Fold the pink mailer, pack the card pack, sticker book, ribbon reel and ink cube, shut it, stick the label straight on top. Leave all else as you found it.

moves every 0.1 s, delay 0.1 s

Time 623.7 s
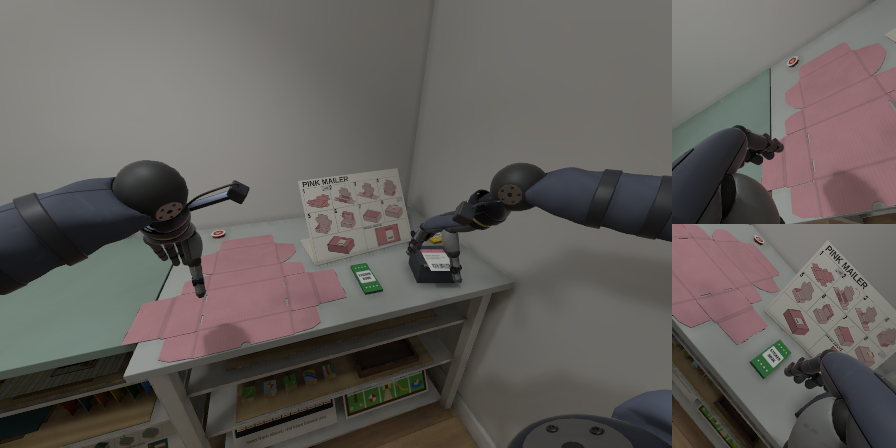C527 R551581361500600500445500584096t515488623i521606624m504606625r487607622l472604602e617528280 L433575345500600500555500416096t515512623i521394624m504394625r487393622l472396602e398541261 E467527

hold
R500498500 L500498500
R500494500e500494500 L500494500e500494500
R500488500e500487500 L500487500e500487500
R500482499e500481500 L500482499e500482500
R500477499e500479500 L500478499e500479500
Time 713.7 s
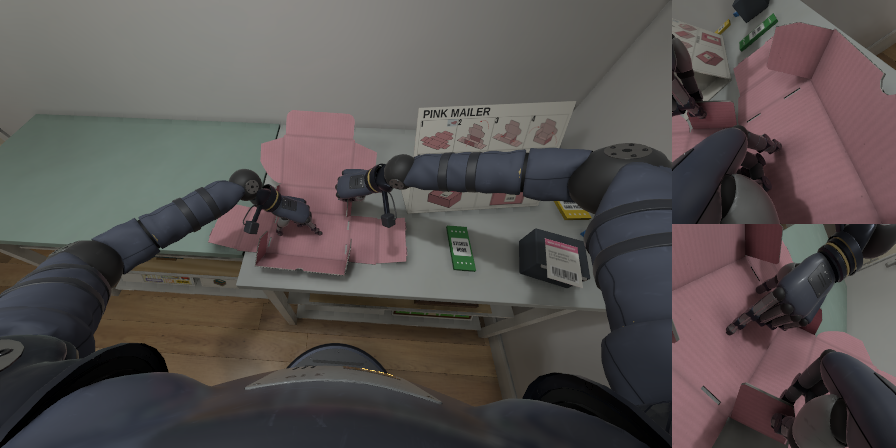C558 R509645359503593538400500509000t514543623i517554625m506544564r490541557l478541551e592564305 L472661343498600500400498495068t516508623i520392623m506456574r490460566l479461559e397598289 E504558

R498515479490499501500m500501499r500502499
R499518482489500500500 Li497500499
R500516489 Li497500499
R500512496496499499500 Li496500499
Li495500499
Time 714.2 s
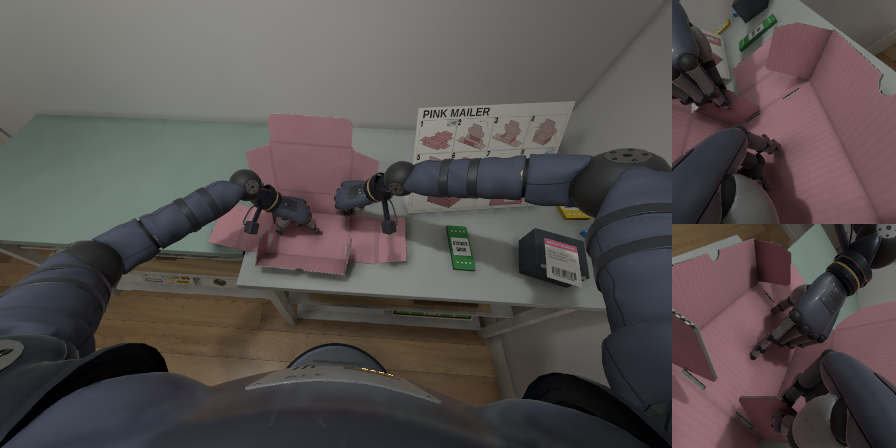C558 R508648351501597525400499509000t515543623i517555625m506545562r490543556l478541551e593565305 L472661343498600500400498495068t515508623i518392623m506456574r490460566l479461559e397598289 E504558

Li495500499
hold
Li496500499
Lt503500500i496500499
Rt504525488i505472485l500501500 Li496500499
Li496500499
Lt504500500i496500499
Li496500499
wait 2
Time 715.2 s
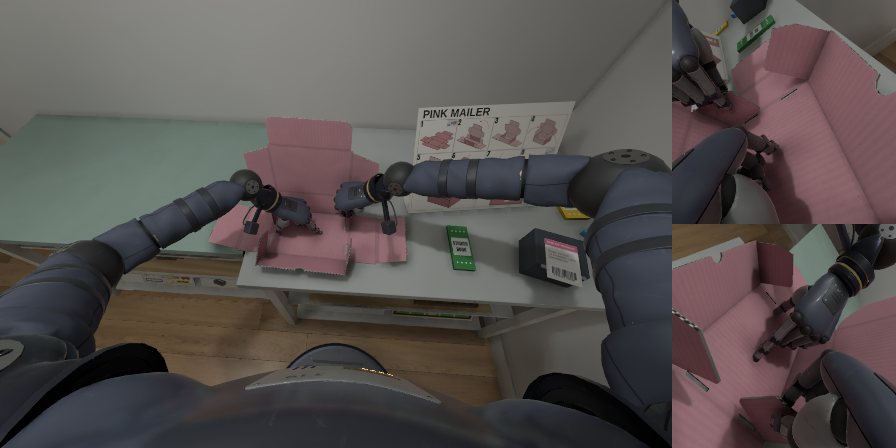C558 R508648350501597524400499509000t516543623i517555625m506545562r490543556l478542551e593566305 L472661343497600500400497496069t515508623i515392623m506456574r490460566l479461559e397598289 E504558

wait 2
Lt504500500
hold
Li496501499
R501509500 Li496501499
R501511497
R501513494
R501512496
hold
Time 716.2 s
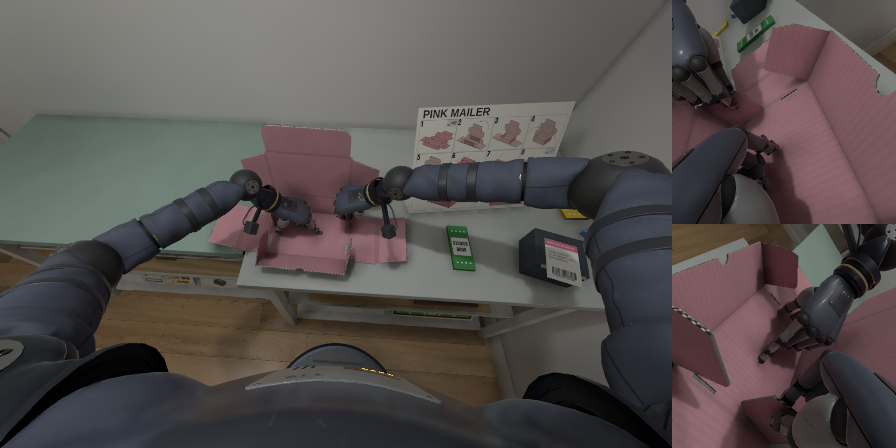C558 R508650348502597524400500509000t516543623i517555625m506545562r490543556l478542551e593566305 L472661343497600500400497496069t516508622i515392623m506456574r490460566l479461559e397598289 E504558

hold
hold
Li496501499
Rt503525487i506472484
Li496501499
Li496501499
Li496501499
Li496502499
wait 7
Rt502526488
hold
hold
Lt503500500
Li496502500
L498496502
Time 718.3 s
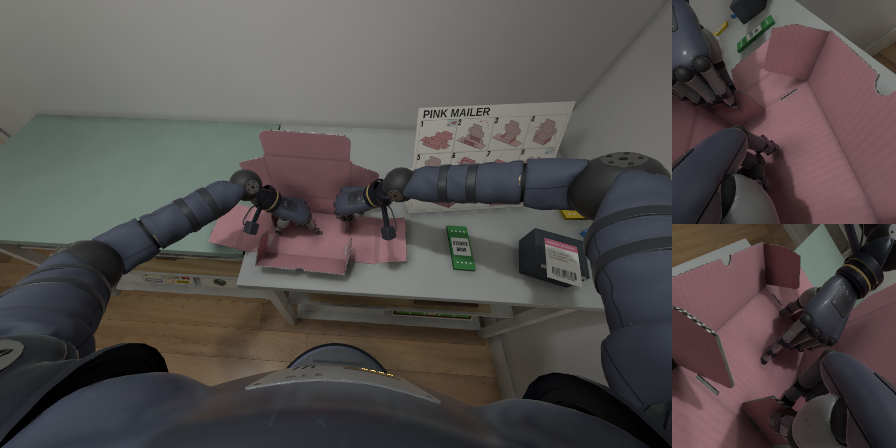C558 R508650348502597524400500508000t516542624i516554625m506545562r490543556l478542551e593566305 L472661343497600500400497496069t516509622i515392623m506456574r490460566l479461559e397598289 E504558

L499475502499499503500
L501457501500500501500t498502501i499500499
L499450497500501499500t497503501i503497500
L491459493500503494500t497503500
L479473490499504488500
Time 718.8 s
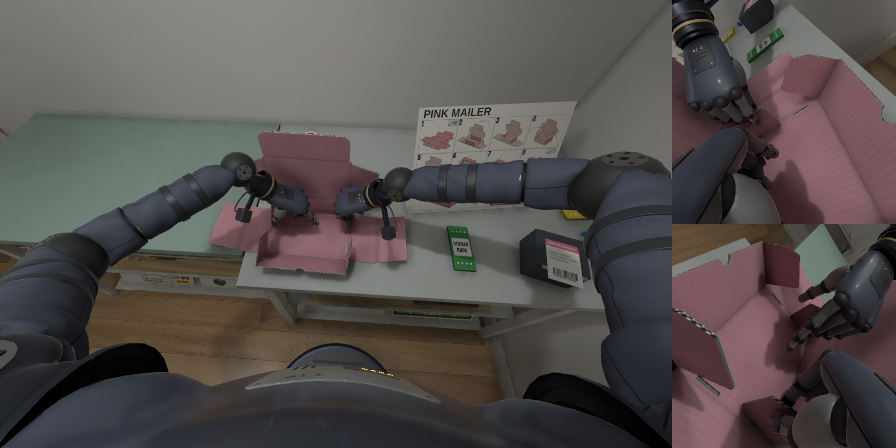C558 R508651347502597524400500508000t516542624i516554625m506545562r490543556l478542551e593566304 L471643341498600500400498497071t516512623i513396624m506456574r490460566l479461559e391591288 E504558

L471487487498504484500i501499500
L469494487498504482500
L469497487499504482500
L469497487499504483500
L470497487499505483500e486496478
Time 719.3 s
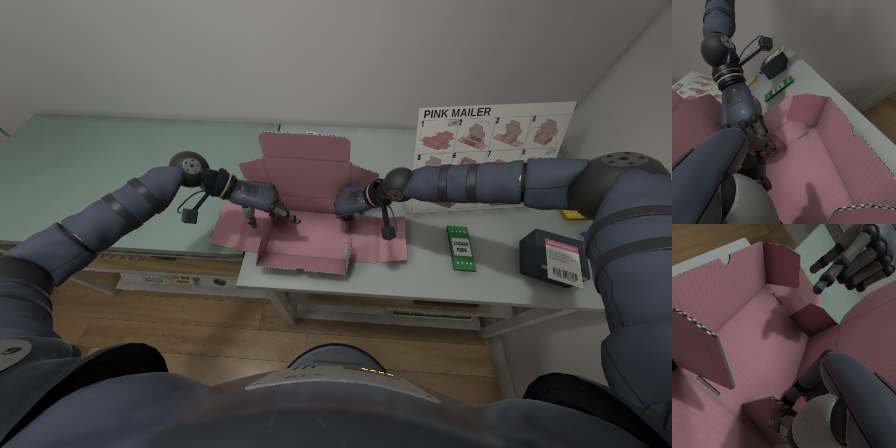C558 R508651347502597524400500509000t516542624i516554624m506545562r490543556l478542551e594566304 L459637335525597498403525504072t515512623i515394624m506456574r490460566l479461559e380589276 E504558

Re499498501 L470498488499505483500
L477499492499503487500
L490500497
hold
L501501501
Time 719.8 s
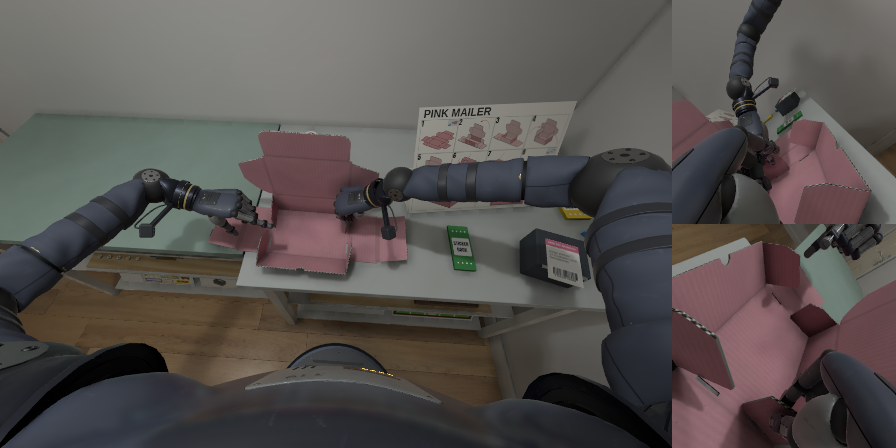C558 R508650347502597524400500509000t516542624i516554624m506545562r490543556l478542551e594565305 L447634329547588495413547510072t515512623i515394624m506456574r490460566l479461559e376587267 E504558

hold
hold
hold
Lt507496502i501497499m500500502
Lt536474501i503488494m499499518r500501508l500500501
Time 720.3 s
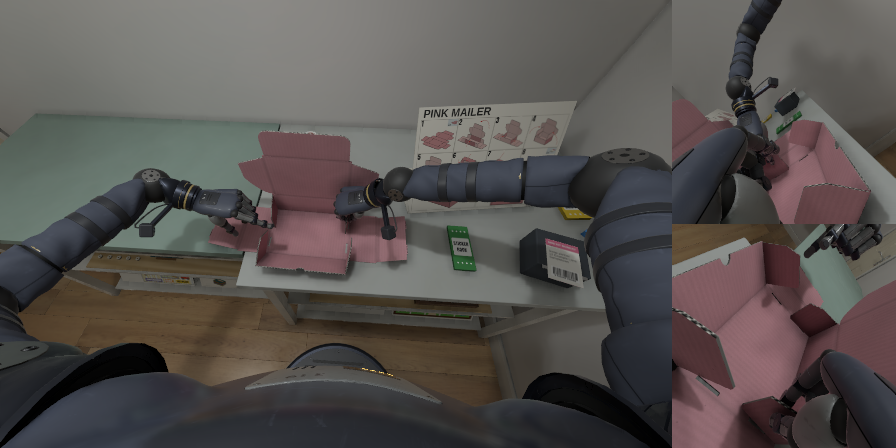C558 R508650347502597524400500508000t516542624i516554624m506545562r490543556l478542551e593565305 L447635329547588494412547510072t515512623i515394624m506456574r490460566l479461559e375587267 E504558

Lt557444488i507473484m497467547r498488538l499499519
Lt549420467i510468477m498413539r493443553l492475542
Lt510414454i508477481m499397505r493401523l482431532
Lt484439464m501428478r495412491l482420502
Rt501526487 Li502495495l487447483
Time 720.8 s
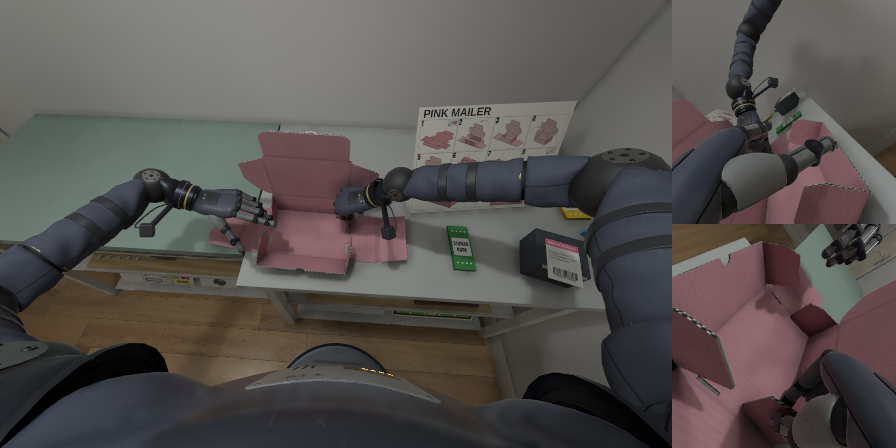C558 R508650347502597524400500509000t516542624i516554624m506545562r490543556l478542551e593565305 L447635329547588494412547510044t580428593i525363605m503375622r484403622l471432603e375587267 E504558

Lt490491495i501496495m500493492r500487489l498481486
Lt493496498i500499498r500496495l501495496
L499511498i500500499m500499499l501498498
L498528493500500501500i500496495
L497538490500499502500i501494493
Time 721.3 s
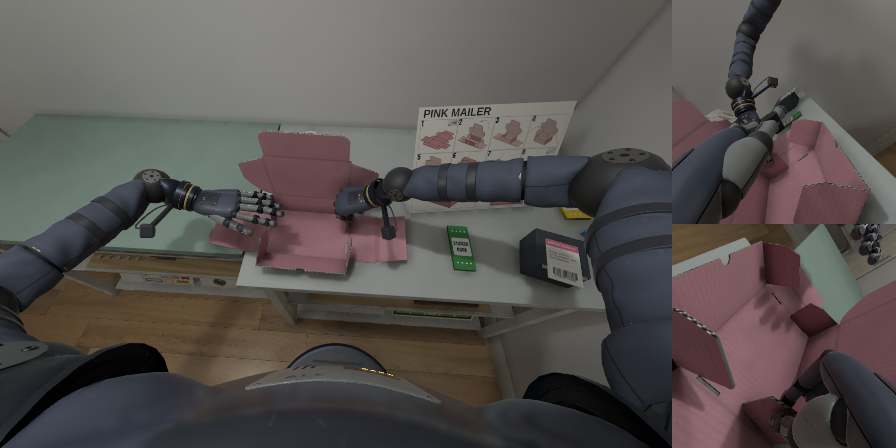C558 R508650347502597524400500509000t516542624i516554625m506545562r490543556l478542551e593565305 L447636329547588494412547510027t556397575i526362604m504347602r483356598l460377585e376588267 E504558

L496540490500499502500l500501501
L497534494l500498497
L500525499i500501500
L501518504
L501514507e507505507
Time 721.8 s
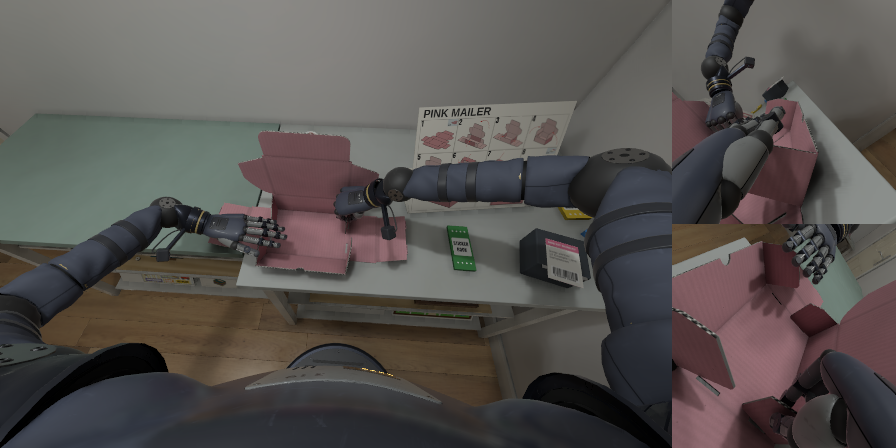C558 R508650347502597524400500509000t516542624i516554625m506545562r490543556l478542551e593565305 L446654325545589495411545509028t555396575i527360601m504347602r482355597l461380589e379595265 E504558

L501511514i500495494
L501509521i500494493
L501511526498500501500i500496494
L501514528495500502500
L502514526493500503500t501500500i500503502
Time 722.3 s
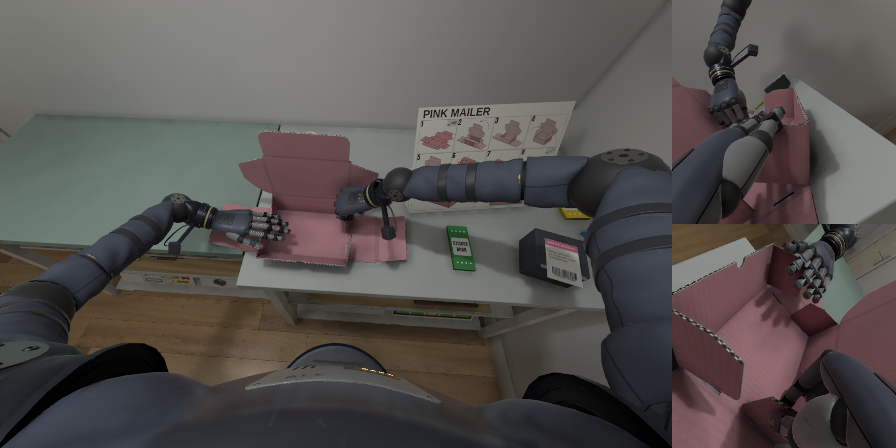C558 R508651348502597524400500509000t515542624i516554625m506545562r490543556l478542551e593565305 L446659334546589494412546509030t555396574i527356596m504347602r482355597l461380588e386599273 E504558

L502512523492500503500t501501502i501500498
L501510515492500503500t499501503i501498496
L499511506491499503500t496500503i501497495l497499498
L499512500492499503500t497501503i500500499
Lt496500503
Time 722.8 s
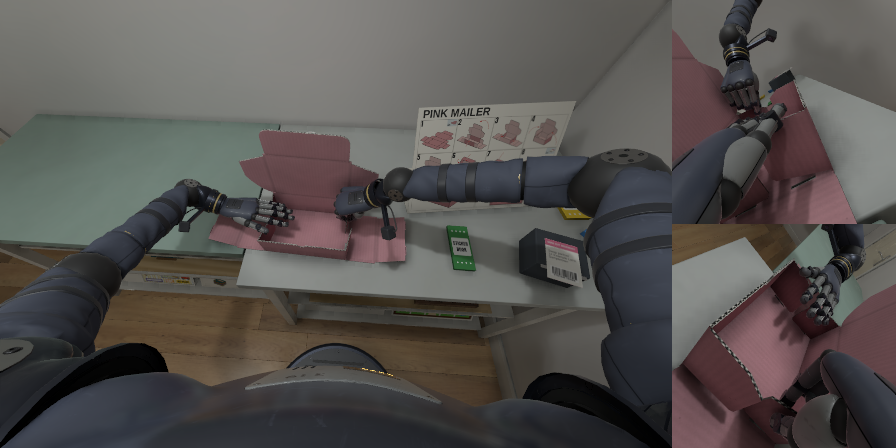C558 R508651348502597524400500509000t515542624i516554625m506545562r490543556l478542551e593565305 L447661343545588483411546503029t558396573i527358599m504347602r482355597l464375584e396601285 E504558

Lt495500503i500500499l496504503
Li500496495l496504503
Ll495504503
Ll495505503
Ll494505503
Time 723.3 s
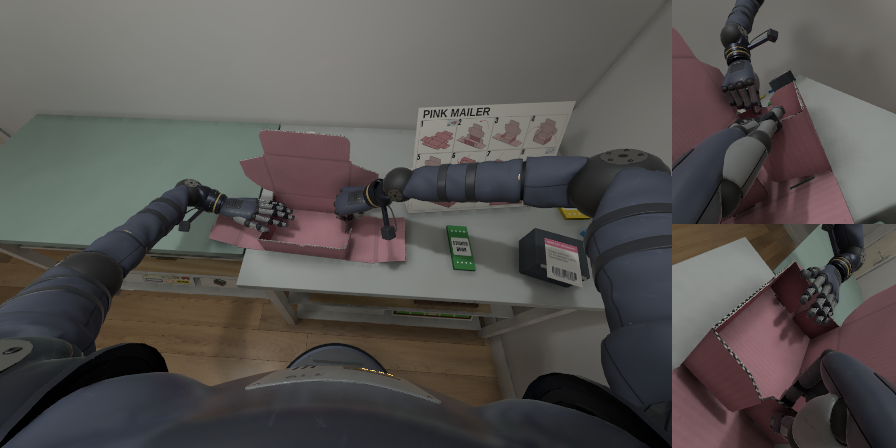C558 R508651348502597524400500509000t515542624i516554625m506545562r490543556l478542551e593566306 L447661343545588483411546503028t555396574i526359601m504347602r482355597l463375583e396601285 E504558

L499511502494500503500l493503500
L498509504495501502500t498501504l494500498
L497509505495501502500t499502504l495498497
L497509506495501503500l497502502
L497508504496501503500t499502504l499504505
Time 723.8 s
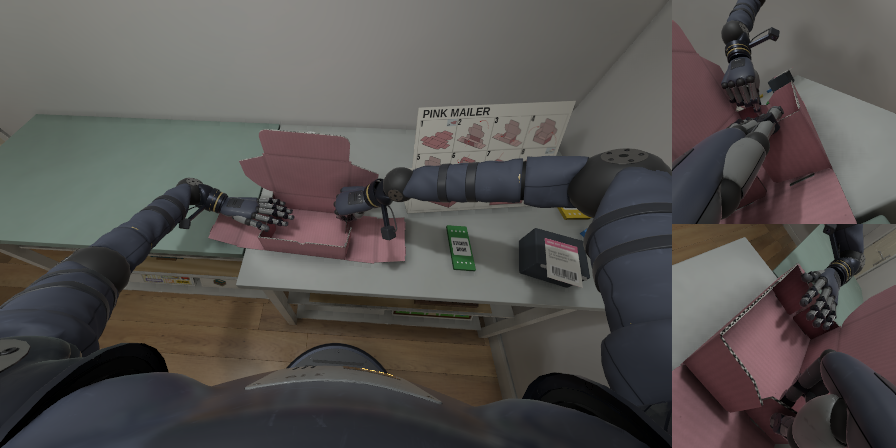C558 R508651348502597524400500509000t515542624i516554625m506545562r490543556l478542551e593565305 L447662344544587478411546503028t554396575i526359600m504347602r482355597l457375580e400600289 E504558

Lt497501503
L499509501t500501502l499504506
hold
Rt501523489i505474486 Lt501501501l499504506
Rt500511496i502488495 Lt501501502l499505506
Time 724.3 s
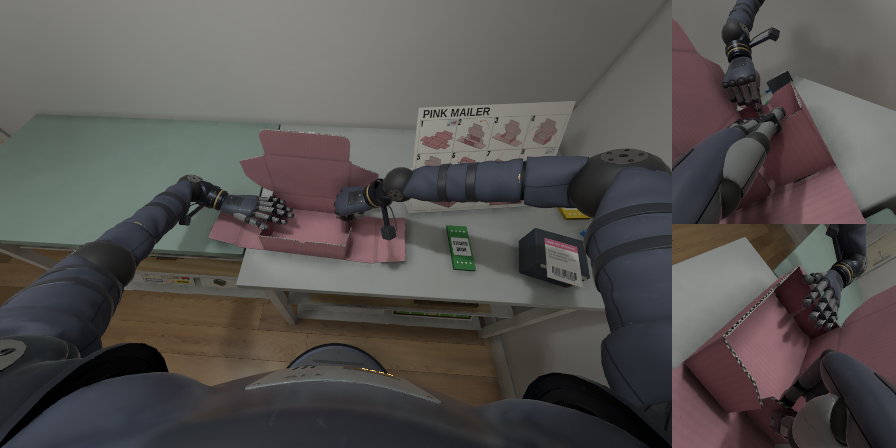C558 R508651348502597524400500509000t515542624i516554625m506545562r490543556l478542551e593565305 L446661345544587479411545504029t555397576i526359600m504347602r482355597l459375582e400600290 E504558

Rt500499500i500501500 Lt501501501l499506507
Rt500498500i500502500 Ll498506507
Rt500497500i500502500 Lt500501501l498507507
Rt500497500i499503500 Lt500501501l498507508
Rt500491500i499508500m500500502r500499502l500499501 Lt498500500
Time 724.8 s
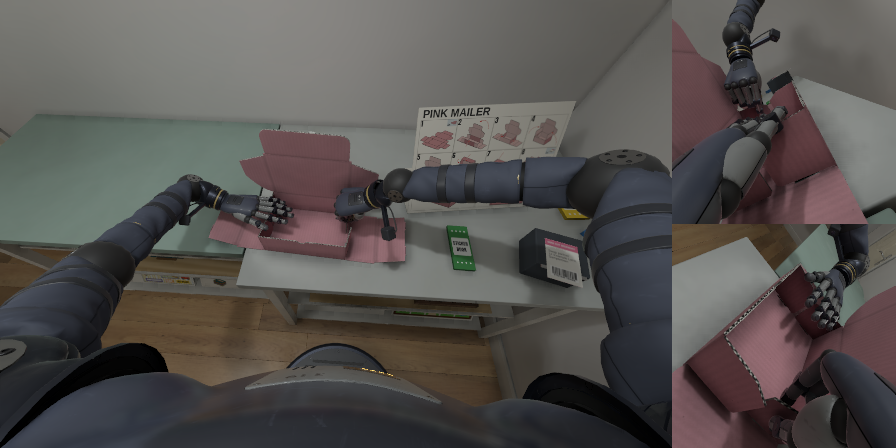C558 R508651347502597523400500508000t515539624i516557625m506545562r490543556l478542551e593566305 L446661345544587479411546505029t557397575i526359600m504347602r482355597l460377584e400600290 E504558

Ri499507500m500497505r500498506l501498505 Ll498505506
Rm500499505r500499504l500499503 Lt499500500
Rt500497501m500499507r500497504l501499505 Li500500499
Rr500498504l501499504
R503487500t500499500m500501504 Lt498499501i500500499
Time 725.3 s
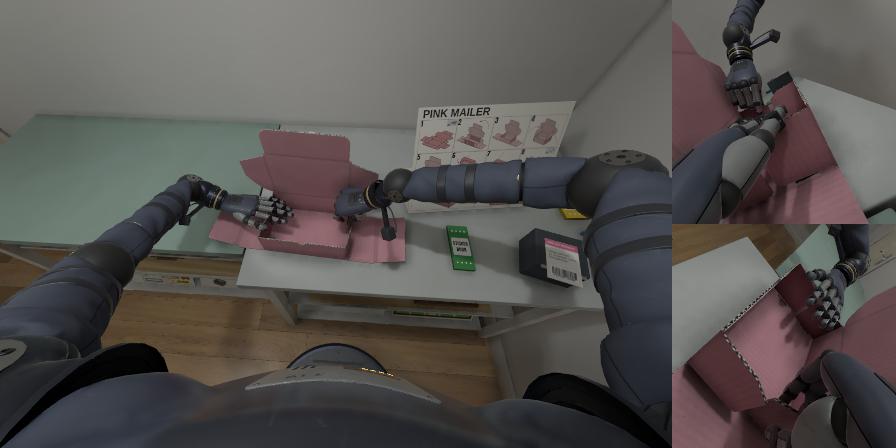C558 R508652347502597523400500508009t515530624i515564625m506543570r490540562l478540556e593566305 L447661345544587480411546505029t558398574i526360601m504347602r482355597l460377584e400600290 E504558

R507467497498500501500m500500502l500500502 Li501496495
R519464492495501505500m500500502r500501501l500500501 Lt497499501
R533475486491502509500m500500502r500501501 Lt494498501l497506507
R542487483488501511500r500501501
R545496483487501512500r500500501
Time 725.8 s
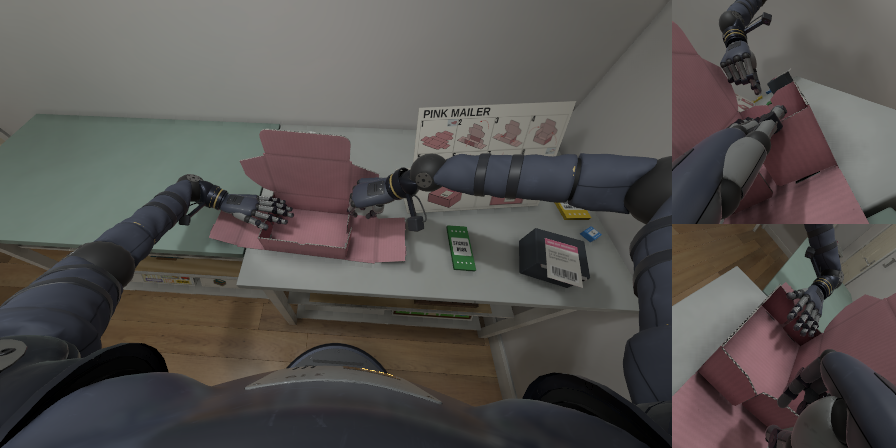C558 R521637341491599513401490511010t515529624i515564625m507543574r490540565l479539559e610562294 L447661345544587480411546505028t555396575i526360601m504347602r482355597l460375583e400600290 E504558

R544510486490501513500 Lt496499501l498508508
R541523491495500514500 Lt496499501l498508509
R528523496498500510500 Lt496499501l498507507
R512512500 Lt495499501l498506506
R501504503499500501500 Lt495499501
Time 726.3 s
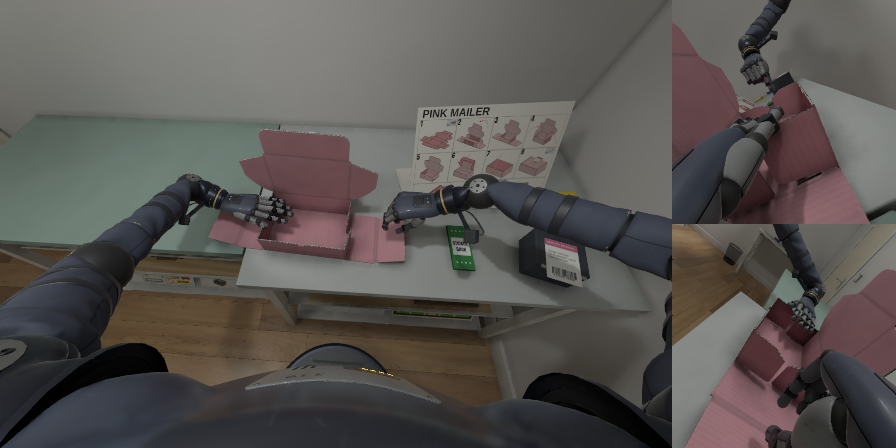C558 R537643335473596504405473513010t515529624i515564625m507544574r490540566l479539559e620574278 L446660346545587480411546505027t553395575i526360601m504347602r482355597l460376585e399600290 E504558

Re500497502 Lt497499500
Lt500501500
hold
Lt503501500
Lt502501501l498506505
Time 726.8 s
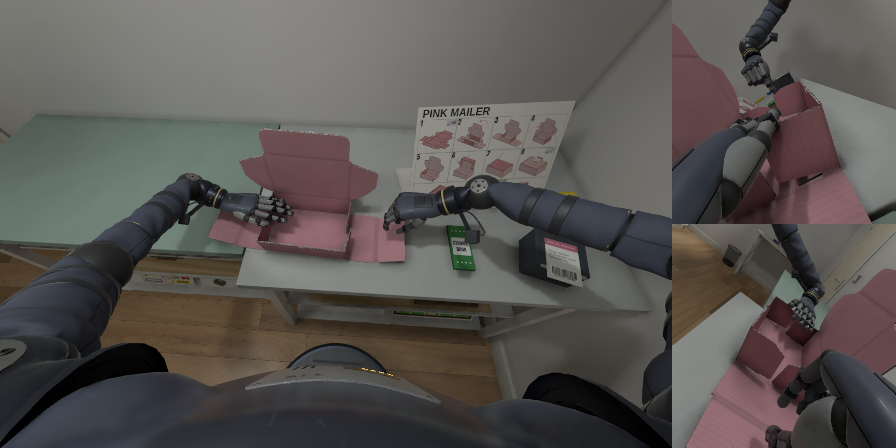C558 R537643335473596504405472513010t515529624i515564625m507544574r490540566l479539559e620574278 L447660346545587481412546505026t551395574i526360601m504347602r482355597l460377586e399600290 E504558

Ll498505505
R497501503 Lt502502501l498505504
Ll498505504
Lt501501502l498505504
Lt502501502l497504503
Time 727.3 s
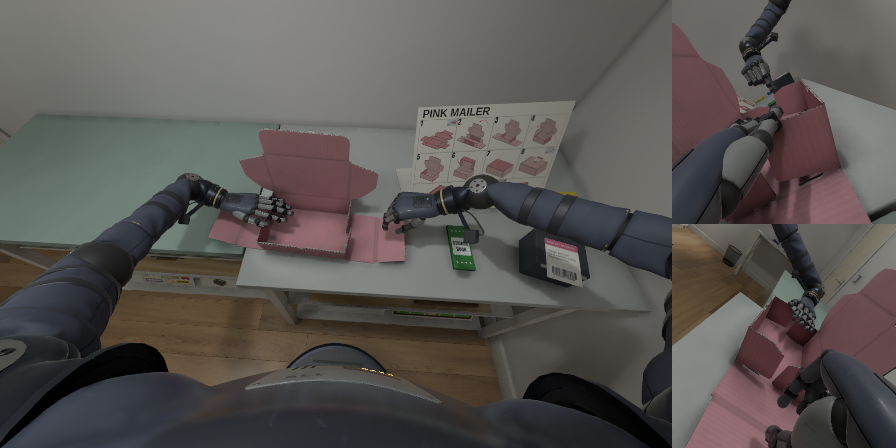C558 R537643335473596504405472513010t515529624i515564625m507544574r490540566l479539559e620574279 L447660346545587480412546505027t554396573i526360601m504347602r482355597l460377586e399600290 E504558

Lt500501502l497504502
Lt501502502l497503501
Ri500501501 Ll497502500
Rt500494502i500508502m499501505r500500502 Lt502502502l497502500
Rt500480503i501520503m498508528r499500518l501497508 Lt501502503l497502500
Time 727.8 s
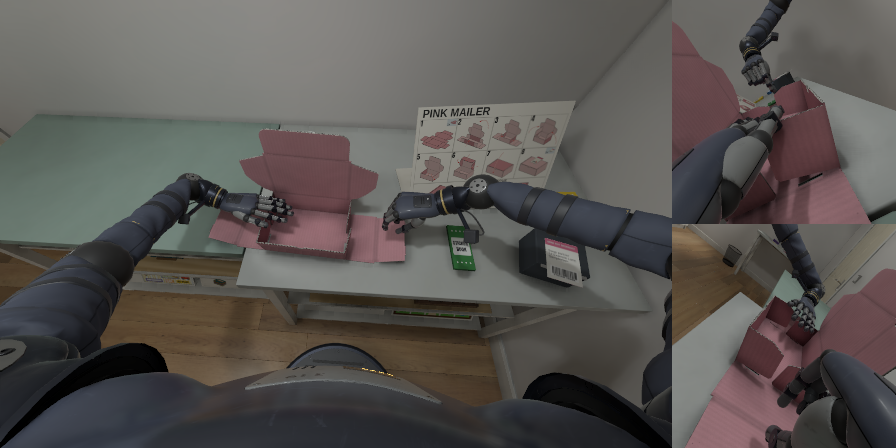C558 R537643335473596504405472513011t515529624i515566626m506544574r490540566l479539559e620574279 L447660346545587480411546505027t555396573i526360601m504347602r482355597l460376584e400600290 E504558

Rt500469501i503532500m497534547r498513543l500503531 Lt502502503l497501499
Rt501467497i503530497m497558541r497548552l496530547 Lt500502503l497502500
Rt501478496i505519496m500552520r498562534l492561534 Lt501502503l497501499
Rt500489497r499550510l493558510 Ll496502499
Rm501510500r501521499l498529496 Lt502503503l496501499
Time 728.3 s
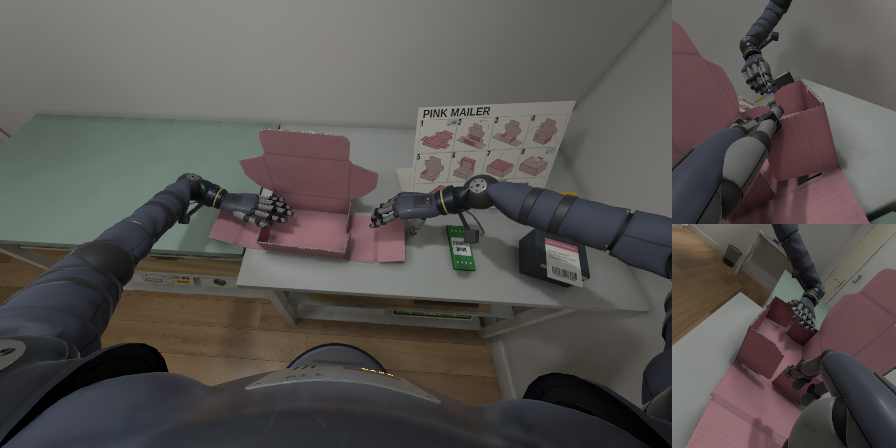C558 R537643335473596504405472513096t515490624i520603625m504601626r487592624l473583610e620574279 L446660346544587479411546504027t555395573i527359601m504347602r482355597l460374581e400600290 E504558

Rr500509498l500512494 Lt503504504l497501499
Rr500504499 Ll500505504
Lt504505505l500507507
Lt504505505l500504505
Lt505505505l500501503
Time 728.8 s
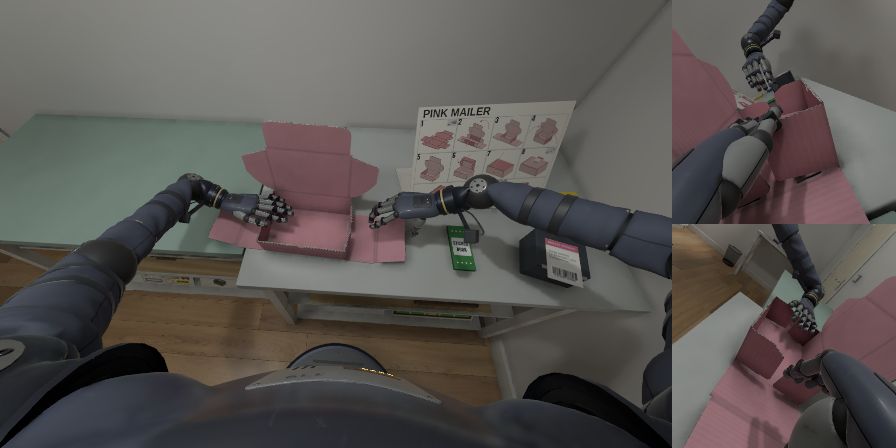C558 R537643335473596504405472513096t515488623i521602625m504606626r487607622l473601604e620574278 L446661345544587477411546502027t554395573i527359601m504347602r482355597l458377581e401600290 E504558

Lt507506505l500501503
Ll500503505
Lt506506505l500503505
Lt500503506l500503505
Lt498503506l500504505
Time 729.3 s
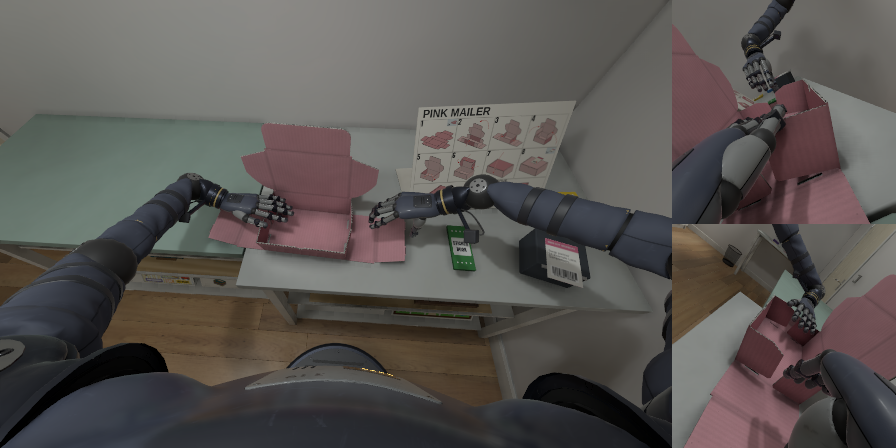C558 R537643335473596504405472513096t515488623i521602625m504606626r487607622l473601604e620574278 L446660345544587477411546502029t558397573i527359601m504347602r482355597l459375581e401600291 E504558

Ll500504506
Lt502505505l499505506
Ll499505506
L498514496t506505504
Lt499502505l498504505
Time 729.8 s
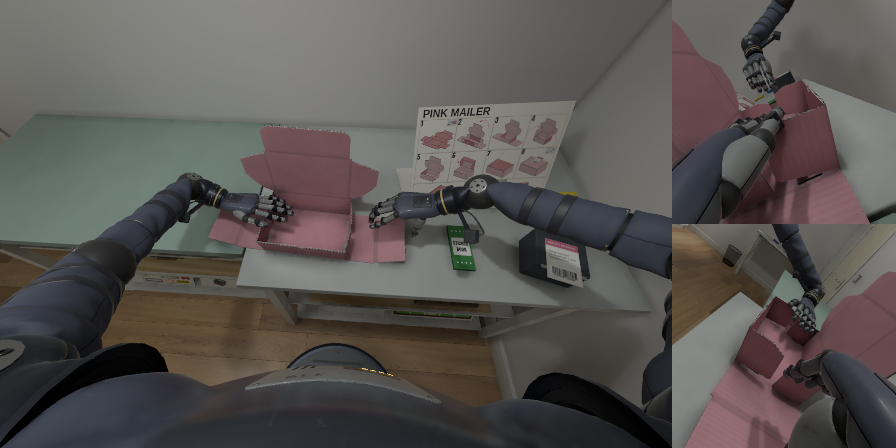C558 R537643335473596504405472513096t515488623i521602625m504606626r487607622l473601604e620574278 L446660346544587477411546503029t555397574i527359601m504347602r482355597l461377584e400600291 E504558

Lt497501505l498504505
Lt495501505l497504505
Lt498502504l497505505
Lt499502503l497504504
Lt500502503
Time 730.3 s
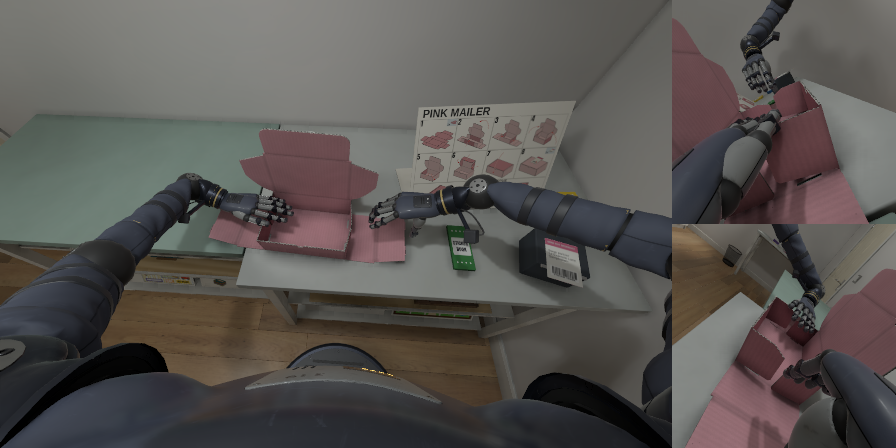C558 R537643335473596504405472513096t515488623i521602625m504606626r487607622l473601604e620574279 L446660346544587478411546504027t549395576i527359600m504347602r482355597l461377585e400600290 E504558

Lt501502503l497505504
Ll497505505
Lt502502502l497505505
Ll497505506
Lt503502502l497505506
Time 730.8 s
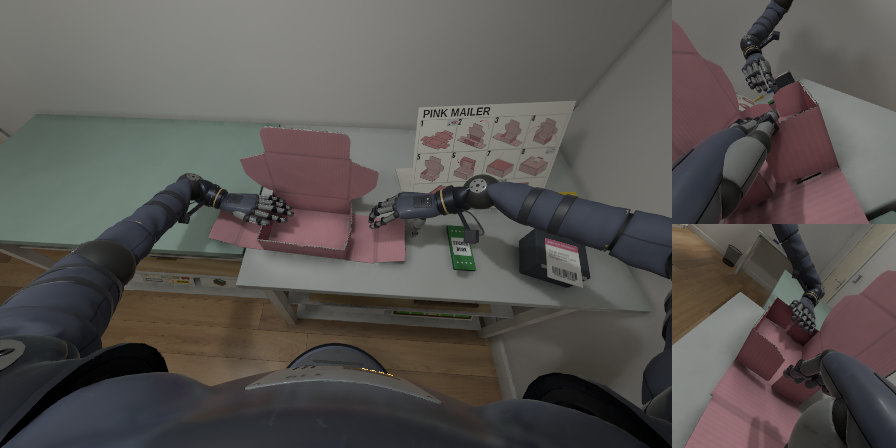C558 R537643335473596504405472513096t515488623i521602625m504606626r487607622l473601604e620574278 L446660345544587478411546503026t547395575i527359600m504347602r482355597l460377585e400600290 E504558

Ll497505505
Lt502501502l497505505
Lt502501502
Lt502502502
hold
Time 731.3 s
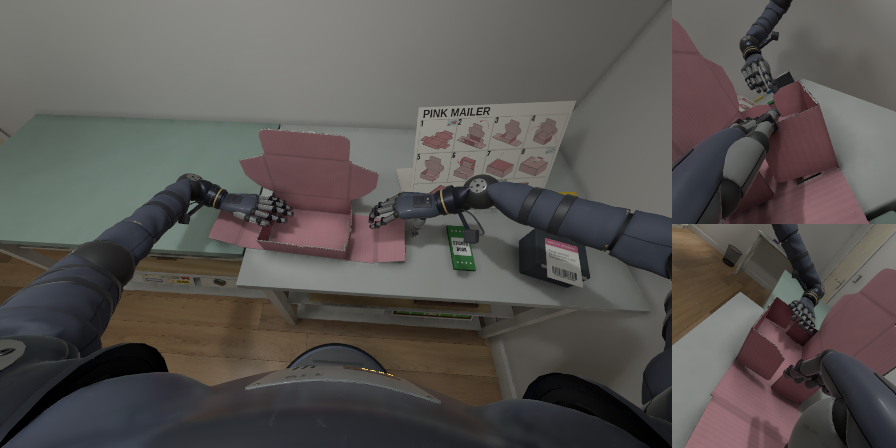C558 R537643335473596504405472513096t515488623i521602625m504606626r487607622l473601604e620574278 L446660345544587479411546504026t549394575i527359600m504347602r482355597l460377585e400600290 E504558

Lt502502502
Lt502501502
Lt501501502
Lt502502502
hold
Lt504503502
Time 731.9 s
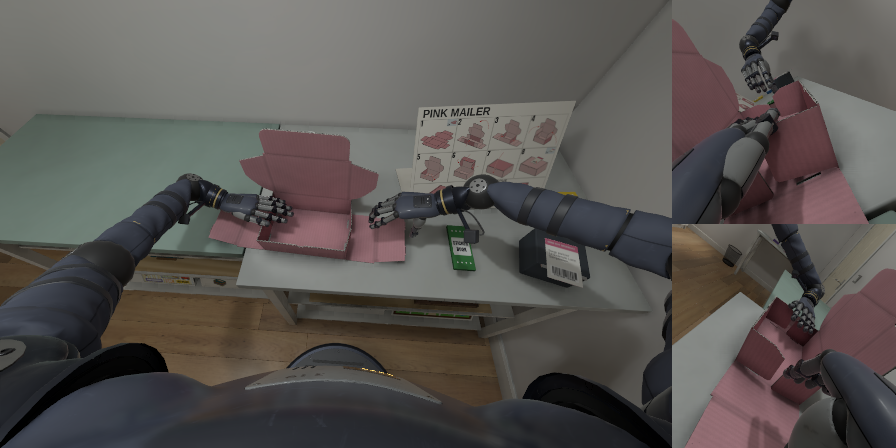C558 R537643335473596504405472513096t515488623i521602625m504606626r487607622l473601604e620574279 L446660345544587479411546504026t549394574i527359600m504347602r482355597l460377585e400600290 E504558

Lt505503502
Ll498504504
Lt503503503
hold
Lt501502503
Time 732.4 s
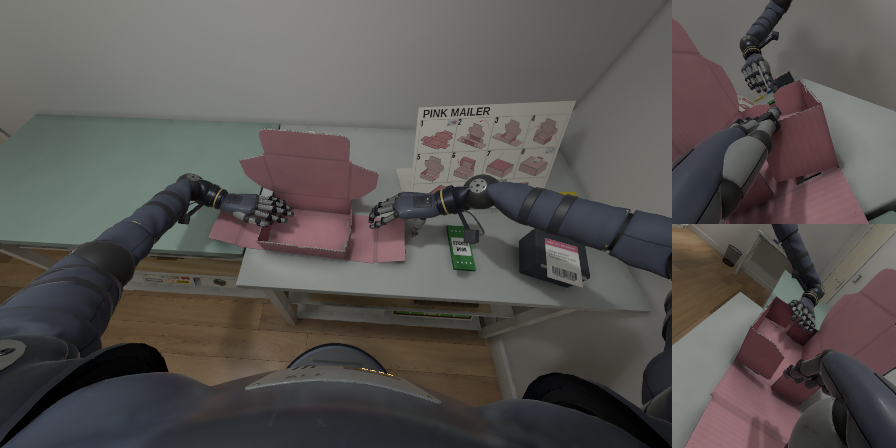C558 R537643335473596504405472513096t515488623i521602625m504606626r487607622l473601604e620574278 L446660345544587479411546504027t551395573i527359600m504347602r482355597l460377585e400600290 E504558

hold
Lt500502504
Lt499502504
Ll497504504
hold
Li500500499
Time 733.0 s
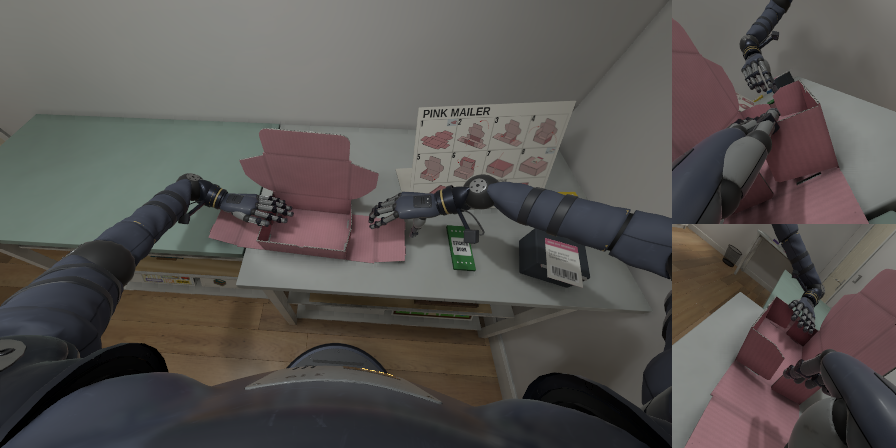C558 R537643335473596504405472513096t515488623i521602625m504606626r487607622l473601604e620574278 L446660345544587478411546504026t549394574i527359600m504347602r482355597l460377585e400600290 E504558

hold
Li500500499
Li500496495
hold
hold
hold
